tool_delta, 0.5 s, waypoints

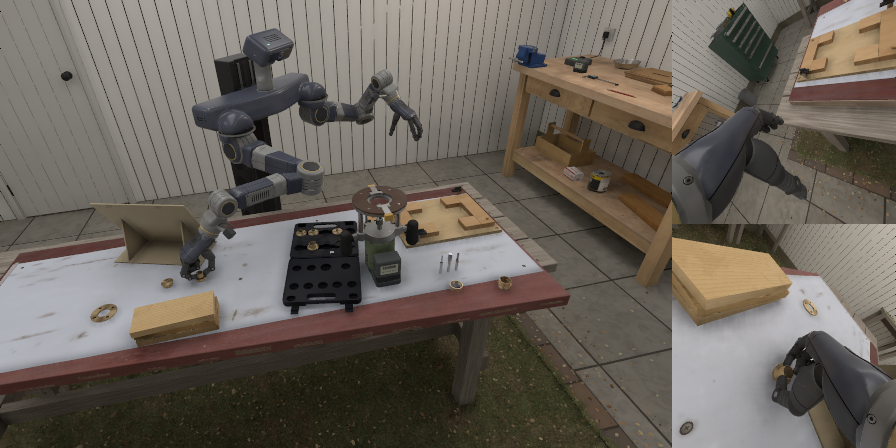R -452 764 909, -4 100 -2, -82 -4 -58, 7, tips 18 31 106, 18 62 108, 6 43 69, -10 40 62, -21 39 56. L 243 611 1565, 0 100 0, -81 0 58, 96, tips 15 12 123, 21 -106 124, 4 -106 125, -13 -107 122, -28 -104 102. Base. Camera 774, -3 55 84, 100 6 0

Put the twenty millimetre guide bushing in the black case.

R501499480500500500493t500503499i501494498m500500496r500501496l500500497 L500500500500500500500 B500500500
